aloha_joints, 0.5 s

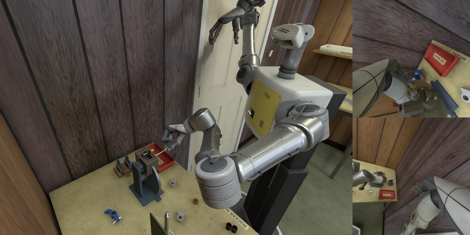R joints 28 131 36 117 -47 91 -129, 257 -221 653, 0 0 -100, 100 0 0, 104, tips 9 -10 133, 25 112 135, 7 113 135, -11 113 131. L joints 75 43 -91 135 19 -84 51, 542 29 224, 47 33 -82, -58 82 0, 0, tips 17 -43 133, 17 -64 135, 7 -49 68, -11 -47 60. Torso joints 782. Base. Camera 589 696 817, -10 -84 -53, -99 10 3
[1.300, 0.748, -1.594, 2.363, 0.338, -1.463, 0.893, 0.00, 0.017, -0.043, 0.133, 0.017, -0.064, 0.135, 0.007, -0.049, 0.068, -0.011, -0.047, 0.060, 0.496, 2.287, 0.629, 2.034, -0.817, 1.591, -2.256, 1.00, 0.009, -0.010, 0.133, 0.025, 0.112, 0.135, 0.007, 0.113, 0.135, -0.011, 0.113, 0.131, 0.782, 0.000, 0.000, 0.000]

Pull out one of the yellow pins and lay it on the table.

[1.178, 0.646, -1.719, 2.407, 0.164, -1.686, 1.051, 0.00, 0.018, -0.065, 0.124, 0.022, -0.036, 0.123, 0.007, -0.049, 0.068, -0.011, -0.047, 0.060, 0.494, 2.289, 0.629, 2.032, -0.816, 1.590, -2.257, 1.00, 0.009, -0.010, 0.133, 0.025, 0.112, 0.135, 0.007, 0.113, 0.135, -0.011, 0.113, 0.131, 0.781, 0.000, 0.000, 0.000]
